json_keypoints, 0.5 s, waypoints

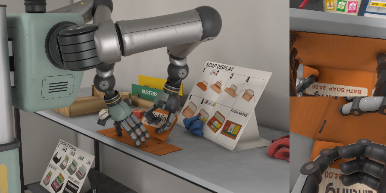R 482 -54 46, -19 25 -95, -55 78 31, 0, tips 0 0 145, 23 11 108, 0 11 108, -23 11 108. L 397 3 22, 42 -7 -90, 1 100 -6, 126, tips 0 75 145, 23 -72 147, 0 -74 147, -23 -74 147. Base. Camera -469 -1184 453, 61 77 -19, 79 -62 0
{"right": {"points": [504.4, -84.2, 159.6, 487.7, -61.9, 42.5, 476.7, -46.3, 48.7], "thumb": [0.0, -0.1, 145.0], "index": [23.0, 11.2, 108.5], "middle": [0.0, 11.0, 108.2], "ring": [-23.0, 10.8, 108.5]}, "left": {"points": [346.4, 10.7, 130.6, 398.0, 75.8, 17.4, 395.9, -70.0, 26.8], "thumb": [0.0, 75.0, 145.3], "index": [23.0, -72.2, 147.3], "middle": [0.0, -74.0, 146.6], "ring": [-23.0, -74.0, 146.5]}, "base": [0.0, 0.0, 0.000]}

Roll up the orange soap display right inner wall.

{"right": {"points": [504.2, -125.9, 210.7, 484.0, -113.2, 92.6, 467.8, -102.8, 98.2], "thumb": [0.0, 1.2, 145.0], "index": [23.0, 11.3, 108.4], "middle": [0.0, 10.9, 108.3], "ring": [-23.0, 10.7, 108.4]}, "left": {"points": [346.1, 12.4, 112.1, 398.2, 72.8, -0.5, 394.9, -63.2, 7.5], "thumb": [0.0, 69.2, 147.8], "index": [23.0, -59.9, 151.2]}}
